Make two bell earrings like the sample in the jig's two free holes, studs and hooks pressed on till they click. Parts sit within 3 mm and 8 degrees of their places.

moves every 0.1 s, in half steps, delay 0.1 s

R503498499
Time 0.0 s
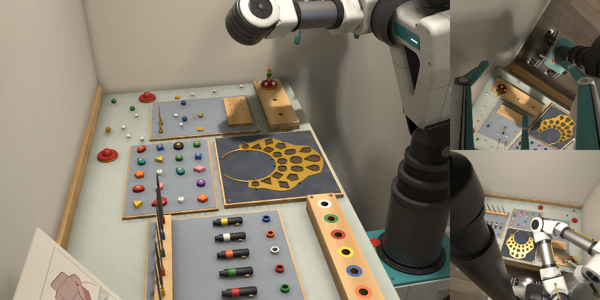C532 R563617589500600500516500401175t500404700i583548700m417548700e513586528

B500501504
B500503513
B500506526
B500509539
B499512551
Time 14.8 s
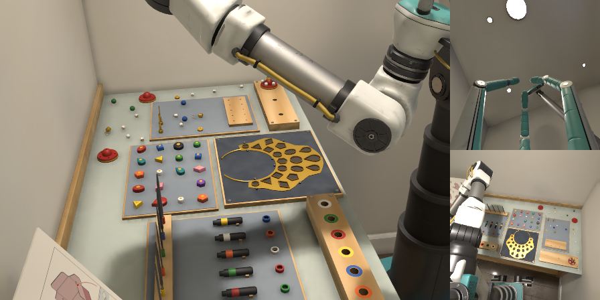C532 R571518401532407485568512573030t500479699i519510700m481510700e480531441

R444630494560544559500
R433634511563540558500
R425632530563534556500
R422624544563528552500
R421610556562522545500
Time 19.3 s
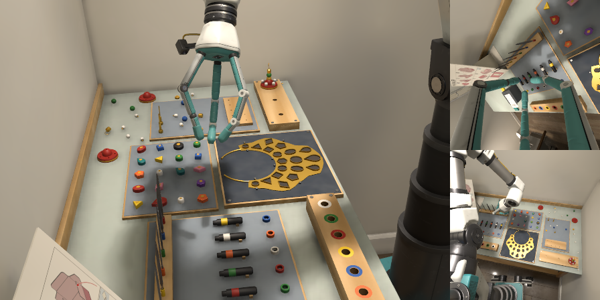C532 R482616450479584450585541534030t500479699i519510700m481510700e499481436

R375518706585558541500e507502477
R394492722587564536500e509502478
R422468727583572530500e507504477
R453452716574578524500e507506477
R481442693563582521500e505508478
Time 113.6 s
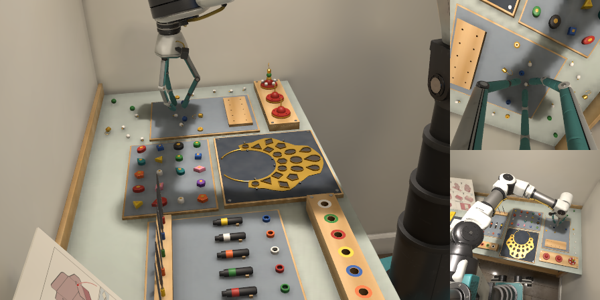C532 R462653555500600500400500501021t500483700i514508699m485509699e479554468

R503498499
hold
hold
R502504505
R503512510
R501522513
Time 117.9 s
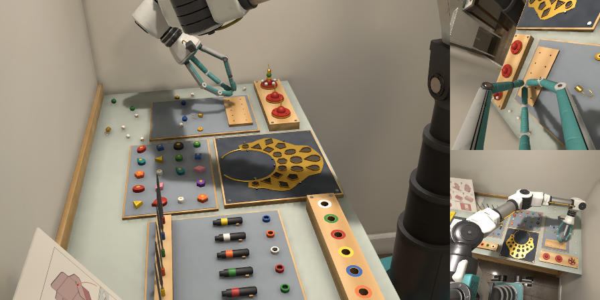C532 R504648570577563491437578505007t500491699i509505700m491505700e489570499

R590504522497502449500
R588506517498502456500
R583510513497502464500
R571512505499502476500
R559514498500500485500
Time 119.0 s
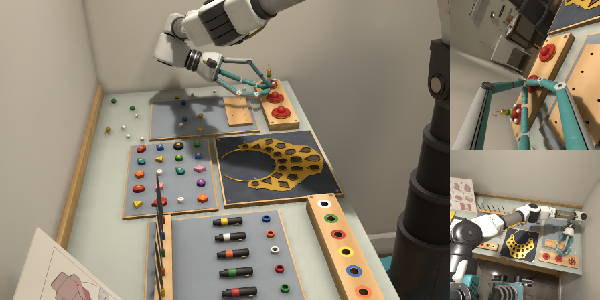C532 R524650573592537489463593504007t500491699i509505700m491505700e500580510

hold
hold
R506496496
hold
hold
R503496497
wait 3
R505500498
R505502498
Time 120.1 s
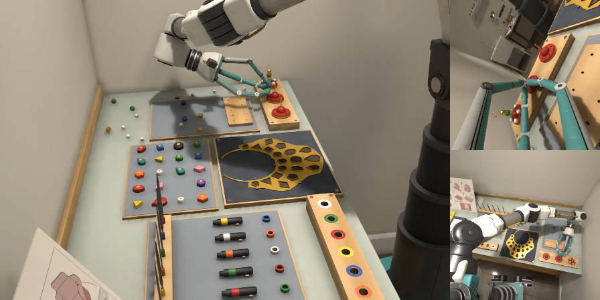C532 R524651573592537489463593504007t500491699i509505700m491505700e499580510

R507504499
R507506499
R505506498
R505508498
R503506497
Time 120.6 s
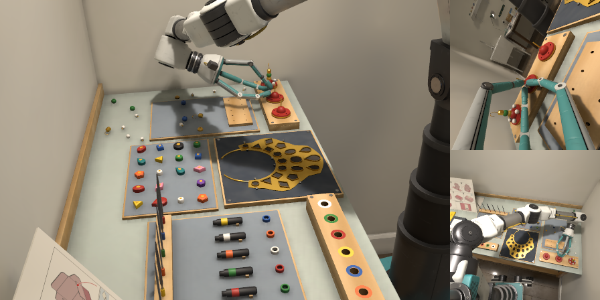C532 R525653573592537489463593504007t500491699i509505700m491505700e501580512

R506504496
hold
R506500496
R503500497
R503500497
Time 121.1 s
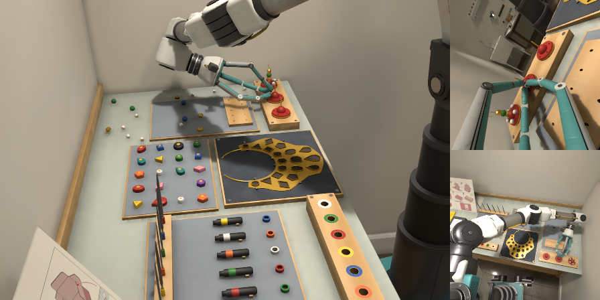C532 R525654573592537489463593504007t500491699i509505700m491505700e501581512

hold
hold
hold
Ri497500499m503500499
Ri500500501m500500501
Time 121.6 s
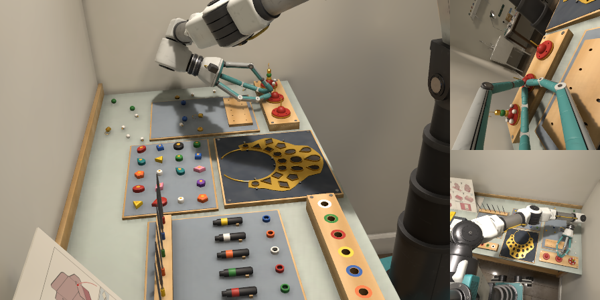C532 R525654573592537489463593504007t500491699i509505700m490505700e502581513

R503494497t500499500i501501500m499500500
R503492497t500498500i501501500m499501500
R499488497t500497500i502502499m498501499
R494486498t500497500i502502500m498502500
R483486500t500494500i504503500m496503500
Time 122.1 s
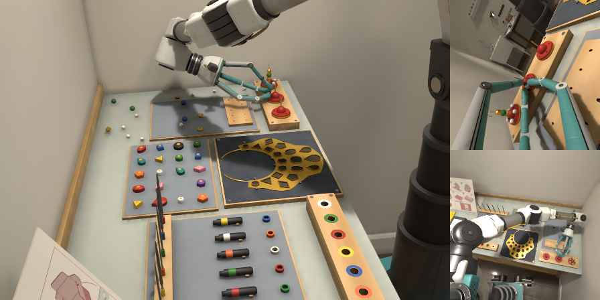C532 R524653573592537489463593504014t500488699i512507700m488506700e501580513

R478486500i503502500
R483488500
hold
R502494496
hold
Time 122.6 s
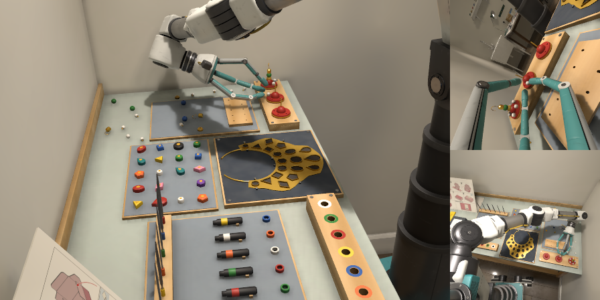C532 R521652574592537489463593504022t500483699i515509700m485508700e503579517

hold
hold
R499488497501500507500t500494500i505503500m496503500
R494478498503500514500t500489500i510506500m491506500
R500474496505502526500t500485500i513508500m487508500e435466426
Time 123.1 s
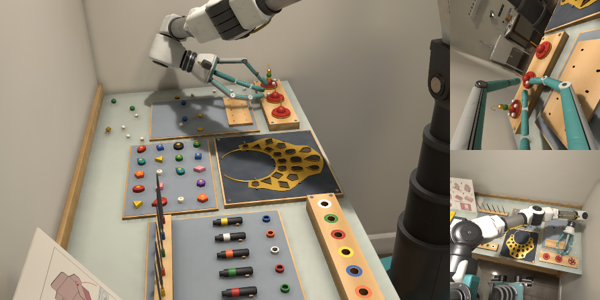C532 R519651574590542489459591505039t500474700i522513700m478513700e501578514

R512474492506502533500t500486500i513507500m487507500e428454412
R523476490507502542500e429446408
R530478491508500549500i504502500
R534478490510500556500
R535478493511502558500e460454428
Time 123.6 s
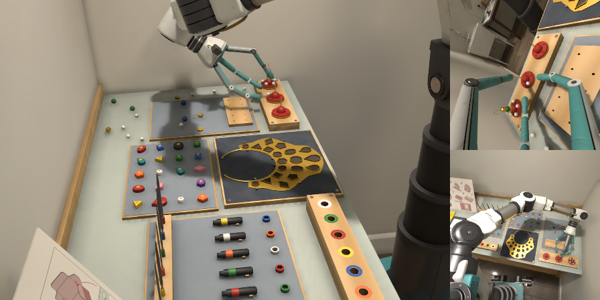C532 R522649573572569491432573510062t500463699i532518700m468518700e487567496

R536480491511504558500e472470441
R535482493511504558500e484488455
R535482495510504560500e489490468
R535484495510502560500e494494483
R535486495510502560500e500506494
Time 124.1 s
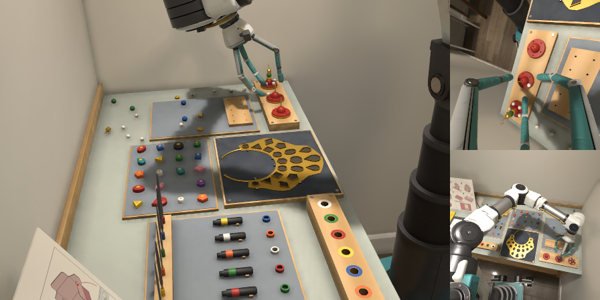C532 R526647572537593495409537516062t500463699i532519700m468518700e483563487

R535488495509502558500e507520505
R535490495509504553500
R532492496506504548500
R526502495506502537500
R519514497503502525500
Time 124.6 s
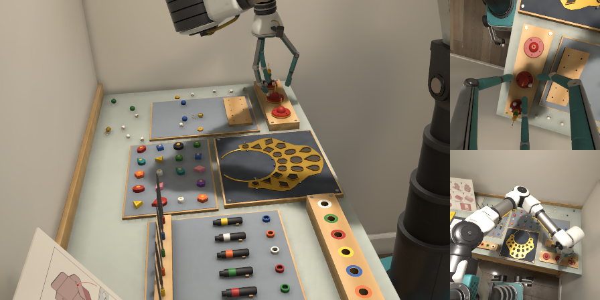C532 R530647572504600500402504519062t500463699i532519700m468518700e485567490

R510520497503500514500
hold
hold
hold
hold
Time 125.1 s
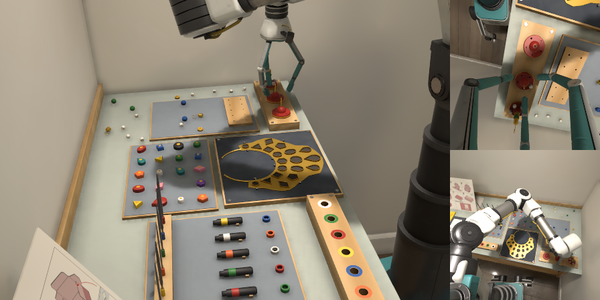C532 R530649572500600500402500519062t500463699i532519700m468518700e486569492

hold
hold
R501498498
R500500500
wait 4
R503504499
R504514502
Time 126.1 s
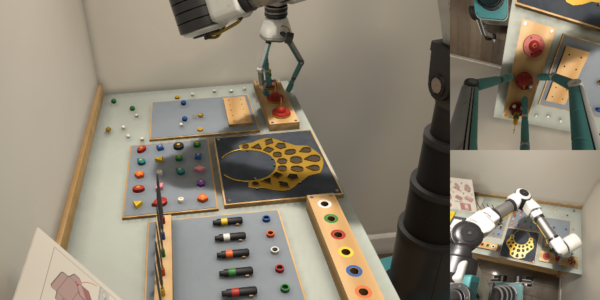C532 R530650572500600500402500519062t500463699i532519700m468518700e486569492

R504524502
R504528502
R502526501
R503520499
R503512499
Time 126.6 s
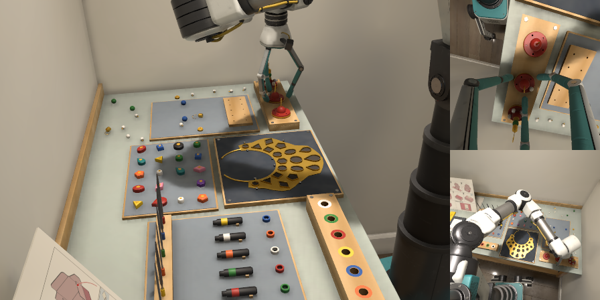C532 R530656572500600500402500519062t500463699i532519700m468518700e487571492

hold
hold
hold
Rt500503500i497499500m503499500
Rt500505500i495498500m505497500
Rt500505500i495497500m505497500
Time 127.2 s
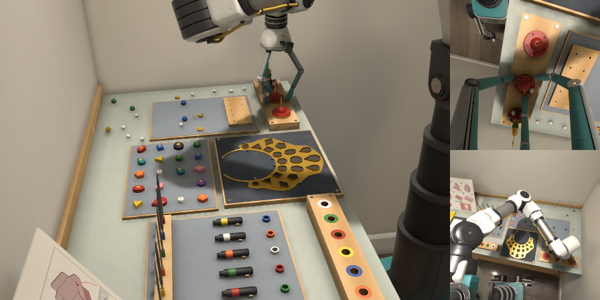C532 R530656572500600500402500519056t500466700i530518700m470517700e487571492

Rt500505500i496497500m505497500
Rt500505500i495497500m505497500
Rt500505500i495497500m505497500
Rt500501500i499500500m501500500
Rt500504499i494497498m507496498
Rt500508497i489493496m512493496
Rt500512497i485491496m516491495
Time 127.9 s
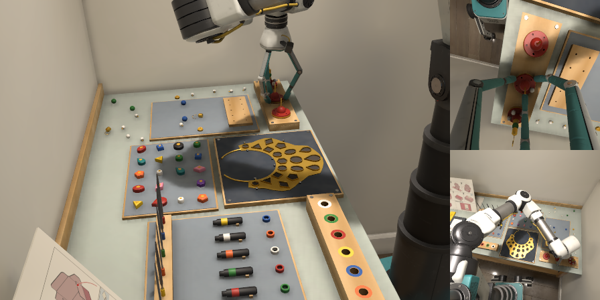C532 R530656572500600500402500519044t500471699i525514699m475514700e487571492

hold
hold
R503498499500482500500t500510498
R503498499500460500500
R501498498500428500500e505514493
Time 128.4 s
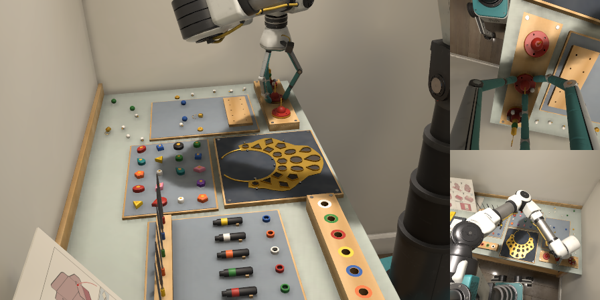C532 R530656572500600500400500506043t500472699i524514699m476514699e487571492

R501498498500404500500
R501498498500386500500
R501498498500378500500
R501498498500384500500e506518490
R503498499500398500500i485493496
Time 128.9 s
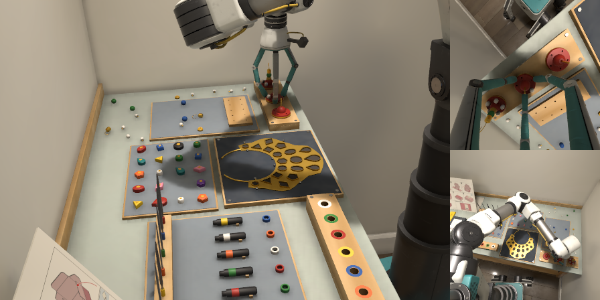C532 R530656572500600500425500434043t500472699i524514699m476514699e489575491

R503498497500420500500
R503498499500440500500
R503498499500464500500
R503498499
hold
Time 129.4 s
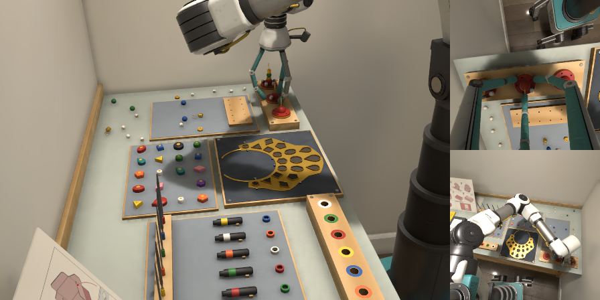C532 R530656572500600500450500413043t500473699i524514699m476514699e489577490

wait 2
Rt500507498i489494497m512494497
Rt500502499i496498499m504498499
Rt500499500i501500500m499500500
Rt500499500i501501500m499501500
Rt500499500i501501500m499501500
Rt500498500i502501500m498501500
Rt500497500i502502500m497501500
Rt500498500i502501500
R503496499m499501500
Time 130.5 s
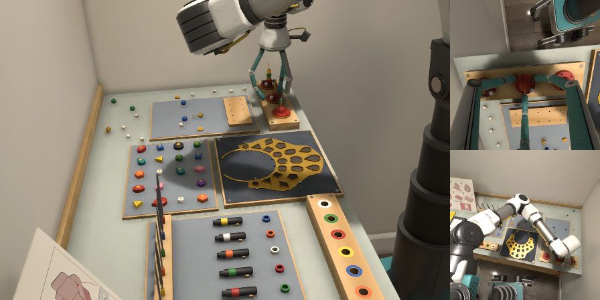C532 R530656572500600500451500413052t500468699i528517700m471516700e489577490

R503490499t500499501i501500500
R503482499
R503468499
R503458499
R503450499
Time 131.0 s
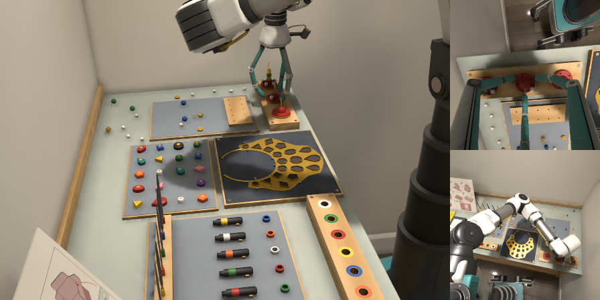C532 R530651572500600500451500413054t500467700i529517700m471516700e489575490

R503450499
R503456499
R501466498
R501478498e497498497
hold
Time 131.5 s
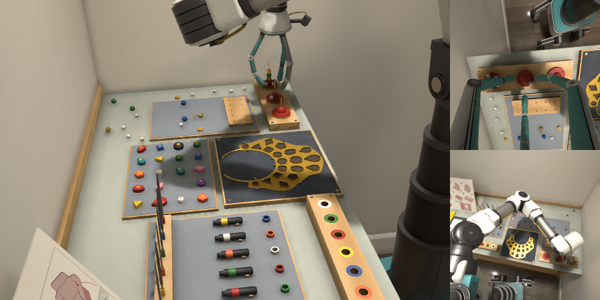C532 R530644572500600500451500413054t500467700i529517699m471516700e487572491

hold
hold
hold
R491482494t500506500i495497500m505497500
R473468491500498500500t500512500i490494500m510495500
R435466484500494500500t500513500i490494500m511494500
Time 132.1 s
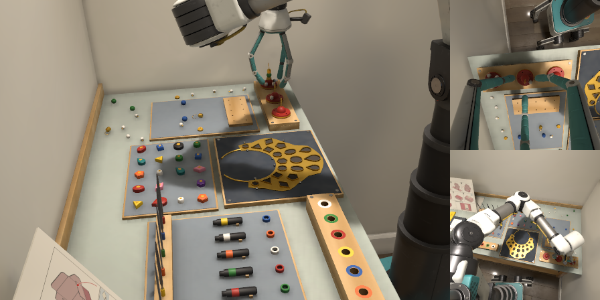C532 R528642572500600500451500413041t500474700i524514700m476513700e487571490

R398476475500492500500t500502499i498499499m502499499
R364492468500488500500t500512496i486492495m514492495
R348502464500486500500t500503500i498499500m502499500
R340508463500484500500i499499502m501499502
R338510462500482500500t500507498i491495497m509494497e483460435
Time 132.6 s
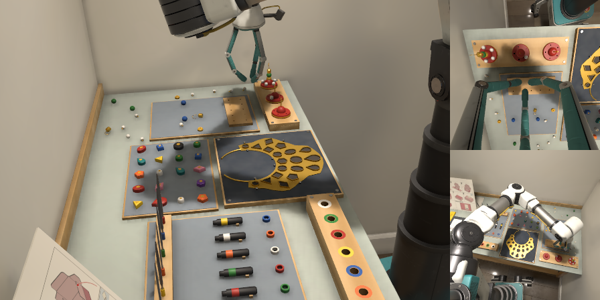C532 R506640567501600500457500410019t500484699i514508698m486508698e481561477

R338512462501480503500t500523491i471484487m529483487
R339512460501480503500t500497501i503502501m497502501
R338512462501480503500
R338512462500480500500i510506504
R338512462500482500500
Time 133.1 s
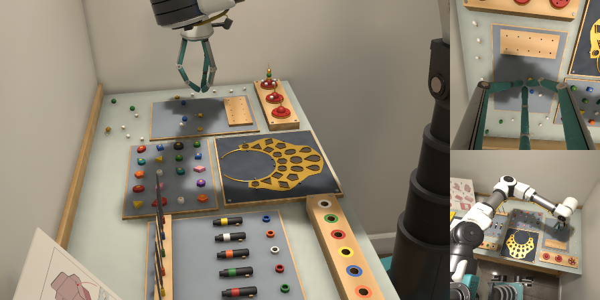C532 R472643559501600500470500405018t500484699i513508699m487507699e479555468

R338512462499482502500
R341514461501484503500e501510513
R349518462501486503500e504520528
R368524468501488503500e508532538
R394532474499490502500e511532548
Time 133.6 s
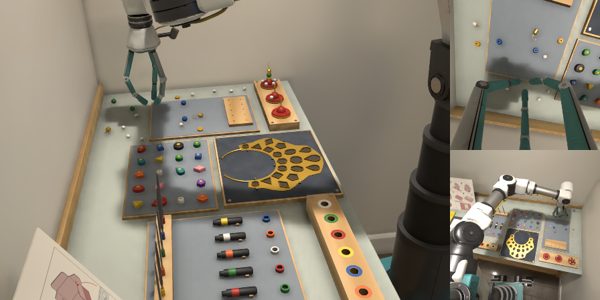C532 R437648551501600500482500402021t500483699i515508699m485508699e479556471

R432540481e511532541
R465542490
R490530494
hold
hold
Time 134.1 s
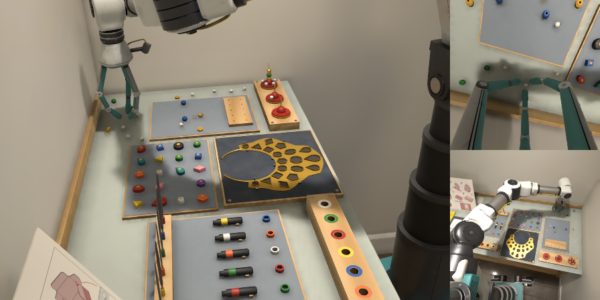C532 R427655549501600499484500401021t500483699i515508699m485508699e481561476

hold
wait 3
R504494500
hold
hold
hold
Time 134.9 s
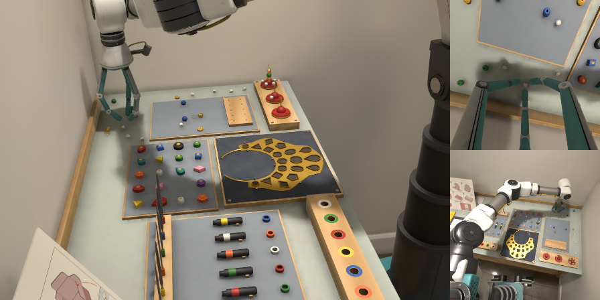C532 R427655549500600499484500401021t500483699i515508699m485508699e481561476

hold
R498504499
R492512499
R489522500
R489528500502498501500
R494526498
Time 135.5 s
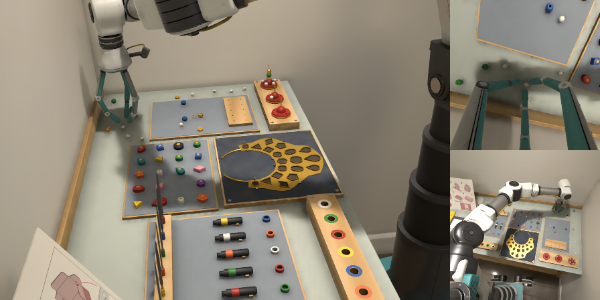C532 R426658549501600500484500401021t500483699i515508699m485508699e481562479

R499522497
hold
hold
hold
R503498497
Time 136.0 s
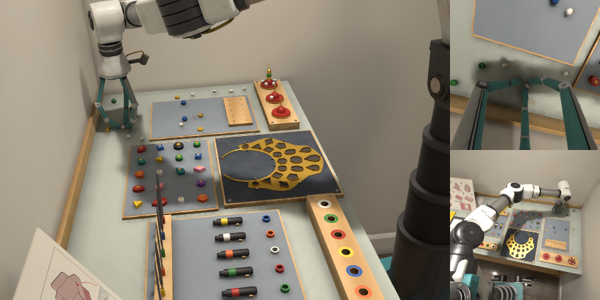C532 R425662549500600500485500401021t500483699i515508699m485508699e482564480

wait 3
Rt500502501i498499501m502499501
hold
Rt500502501
Rt500503500i497498500m502499501
Rt500504500i497498500m502499501
Rt500504500i497498500m503498500
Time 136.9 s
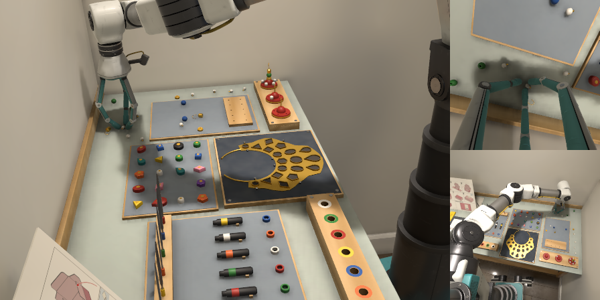C532 R425662549500600500485500401014t500487700i511506700m488507701e482564480

Rt500504499i497498499m504498499
Rt500503499m506497498
Ri497499499m506497498
Ri496499499
Ri495501499m506498498
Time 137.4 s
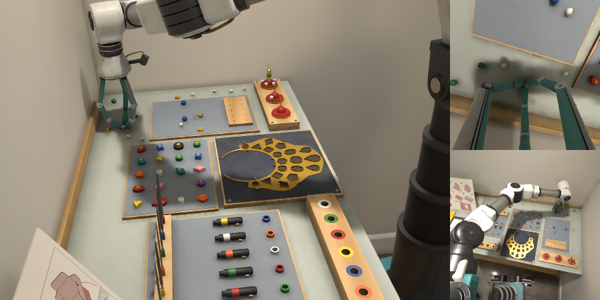C532 R425662549500600500485500401007t500491699i510504700m491505700e482564480

Ri495502500m506499498
hold
Rm506500499
R505486498500502500500i496501499
R507466499499504497500
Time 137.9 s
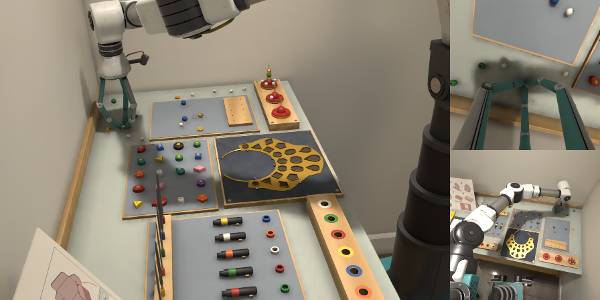C532 R425662549500600500485500401007t500491699i510505701m491505700e482564480

R526450504499512491500
R557448515498522484500
R585458524499532476500m501498499
R603470529499540470500m502497498e505506524
R607478529502546464500m503496498e510514534
